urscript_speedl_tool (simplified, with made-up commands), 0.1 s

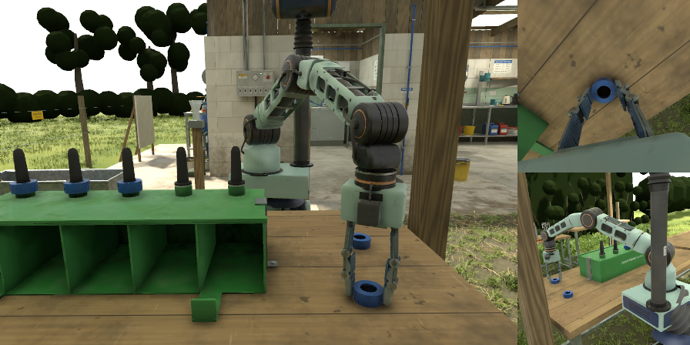R 187 322 537, 0 100 0, 89 0 -46, 49. Base. Camera 350, 0 21 98, 100 1 0

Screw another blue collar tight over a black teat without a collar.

speedl(in_tool([0.021, -0.132, -0.161, 0.01, 0.00, -1.33]), a=5)
rq_move(181)
set_base([0.000, 0.000, 0.00])
